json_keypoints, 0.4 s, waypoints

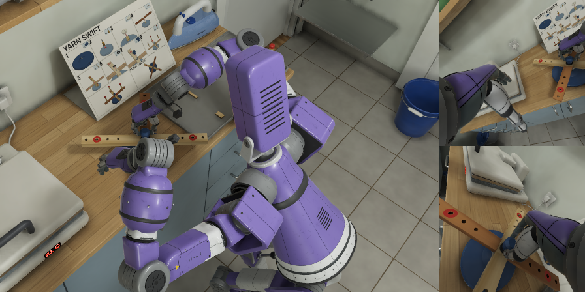R 517 8 135, 0 0 -100, 79 62 -1, 16, tips 15 25 124, 15 68 125, 7 44 65, -10 41 58. L 375 280 337, 0 0 -100, -100 0 0, 96, tips 15 12 123, 21 -106 124, 4 -106 125, -13 -107 122. Base. Camera -130 842 1465, 25 -55 -80, -86 -50 8
{"right": {"points": [517.9, 8.6, 255.2, 503.3, -3.0, 135.3, 531.5, 19.2, 135.1], "thumb": [15.4, 24.8, 124.1], "index": [15.0, 67.8, 125.2], "middle": [6.7, 43.6, 64.6], "ring": [-9.8, 41.2, 57.5]}, "left": {"points": [374.8, 279.6, 456.6, 316.8, 279.5, 336.6, 432.8, 279.5, 336.6], "thumb": [15.0, 12.1, 123.0], "index": [21.1, -105.7, 124.2], "middle": [4.0, -106.2, 125.3], "ring": [-12.5, -106.9, 121.6]}, "base": [0.0, 0.0, 0.000]}

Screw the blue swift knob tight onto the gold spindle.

{"right": {"points": [520.1, 8.5, 255.2, 509.3, 10.8, 135.3, 530.5, 5.7, 135.2], "thumb": [16.7, 41.8, 119.3], "index": [17.2, 50.9, 120.4], "middle": [6.7, 44.6, 62.9], "ring": [-9.8, 42.9, 55.9]}, "left": {"points": [375.2, 279.5, 456.2, 317.1, 279.4, 336.2, 433.1, 279.5, 336.2]}, "base": [-0.2, -0.1, 0.000]}
